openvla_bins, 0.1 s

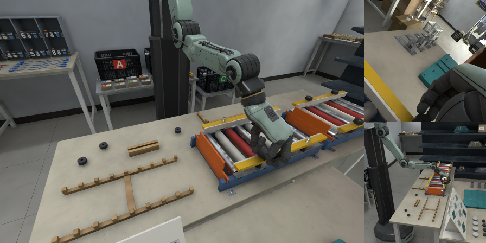R 250 98 498, -1 83 55, 61 45 -66, 33, tips 19 30 148, 30 82 150, 8 82 150, -14 50 75. Base. Camera 487, 2 -81 -59

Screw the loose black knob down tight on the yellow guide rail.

129 131 123 133 128 128 74 128 128 128 128 128 128 128 128 128 128 128 129 128 128 128
